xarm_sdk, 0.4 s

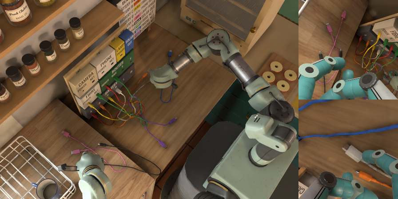R 595 -218 44, 39 -40 -83, 41 88 -23, 37, tips 0 29 102, 28 16 149, -17 9 147. L 486 338 298, 58 -27 -77, 70 -32 64, 20, tips 0 -28 100, 12 -7 146, -11 -7 146. Base. Camera 148 435 1333, 27 -36 -89, -77 -64 2
right.set_servo_cartesian([595.1, -217.6, 43.6, -164.3, 30.6, 163.4])
right.set_gripper_position(224)
right.move_thumb(0.0, 28.5, 102.4)
right.move_index(28.2, 15.6, 148.6)
right.move_middle(-17.3, 8.7, 146.6)
left.set_servo_cartesian([485.5, 338.4, 298.2, 140.0, 0.1, 65.6])
left.set_gripper_position(121)
left.move_thumb(0.0, -27.6, 99.8)
left.move_index(11.6, -6.9, 146.5)
left.move_middle(-11.4, -6.6, 146.3)
base.move(0.0, 0.0, 0.0)

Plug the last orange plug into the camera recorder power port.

right.set_servo_cartesian([615.5, -189.1, 54.7, -157.3, 17.0, 179.1])
right.set_gripper_position(186)
right.move_thumb(0.0, 28.6, 102.3)
right.move_index(19.0, 10.5, 146.5)
right.move_middle(-17.8, 9.7, 146.6)
left.set_servo_cartesian([485.6, 338.7, 298.0, 140.0, 0.1, 65.6])
left.set_gripper_position(123)
left.move_thumb(0.0, -27.9, 100.6)
left.move_index(12.5, -7.6, 145.9)
left.move_middle(-11.0, -6.6, 146.4)
base.move(0.0, -0.1, 0.0)
